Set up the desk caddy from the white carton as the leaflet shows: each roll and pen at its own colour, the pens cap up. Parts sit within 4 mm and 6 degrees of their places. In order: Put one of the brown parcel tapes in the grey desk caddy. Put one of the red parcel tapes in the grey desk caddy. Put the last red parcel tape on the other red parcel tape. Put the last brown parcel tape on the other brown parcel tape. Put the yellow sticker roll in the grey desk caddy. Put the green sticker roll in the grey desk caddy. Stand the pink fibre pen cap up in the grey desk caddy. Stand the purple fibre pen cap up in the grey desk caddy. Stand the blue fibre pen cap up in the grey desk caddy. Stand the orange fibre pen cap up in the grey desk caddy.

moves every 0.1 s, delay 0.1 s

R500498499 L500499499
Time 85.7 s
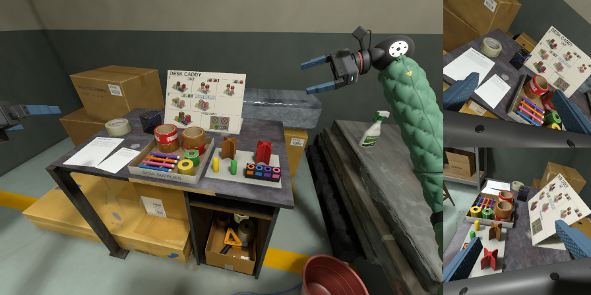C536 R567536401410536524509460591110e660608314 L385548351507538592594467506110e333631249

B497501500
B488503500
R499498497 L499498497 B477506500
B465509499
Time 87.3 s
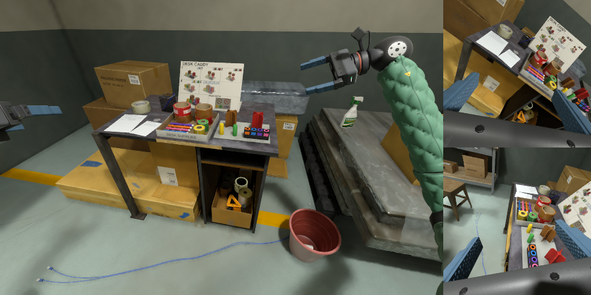C535 R567536401410536524509460591110e660608316 L385548351507538592594467506110e333631252

hold
hold
hold
hold
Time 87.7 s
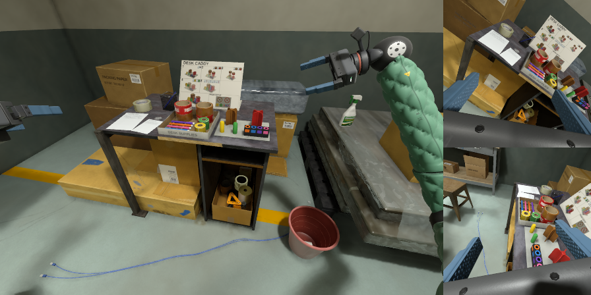C536 R566537401410536524509460591110e660608314 L385548351507538592594467506110e333631250

hold
hold
hold
hold
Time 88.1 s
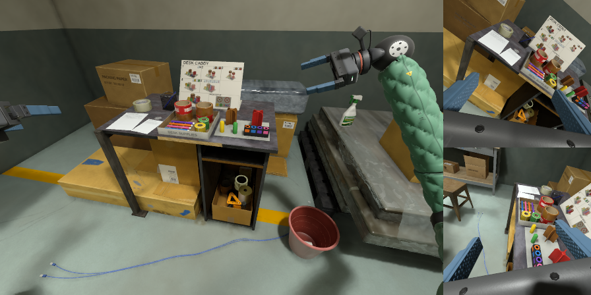C536 R567536401410536524509460591110e660608314 L385548351507538592594468506110e332631250

R491499507500501500500
R481501515499503500500
R469504526496507499500
R463508533494511498500
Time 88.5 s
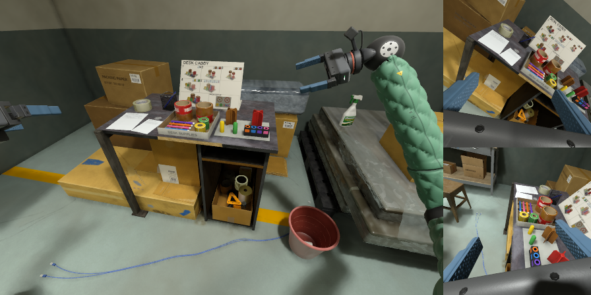C536 R562537405411537526511461592110e658607316 L385548351507538592594468506110e332631250

R461509536493513498500
R460511537492515498500e474496531
R460512537492515498500
R460513536492515498500
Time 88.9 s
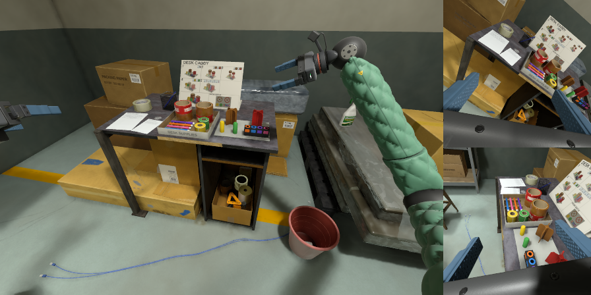C536 R546542420418543538527471592110e650604327 L385548351507538592594468506110e332630249

R461513536492515498500
R461514537492515498500
R461514537492515498500
R462514536492515498500
